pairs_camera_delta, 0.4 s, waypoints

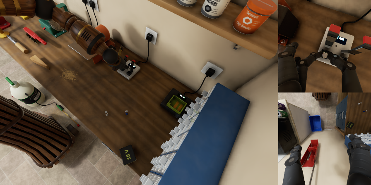R -254 254 45, -7 48 88, 62 -67 41, 126, tips 0 -75 145, 23 74 147, 0 74 147, -23 74 147. L -114 -176 876, 11 1 99, 92 38 -11, 7, tips 0 14 143, 23 -78 145, 0 -11 145, -23 -78 145. Camera 751, 7 -48 -88

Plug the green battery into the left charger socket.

R: position x=+1 y=+0 z=+0 | L: position x=-1 y=+0 z=+1 rotation rx=+0.1 ry=+0.2 rz=+0.6 grip=+1 thumb thumb_x=+0 thumb_y=+2 thumb_z=+0 index index_x=+0 index_y=+0 index_z=+0 middle middle_x=+0 middle_y=-2 middle_z=+0 ring ring_x=+0 ring_y=+0 ring_z=+0
